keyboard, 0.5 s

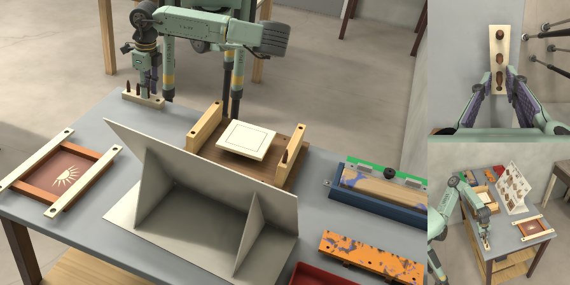R -162 742 1181, 0 100 0, 40 0 92, 27. Base. Camera 792, 4 62 78, 100 -6 0

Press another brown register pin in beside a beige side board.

> x27
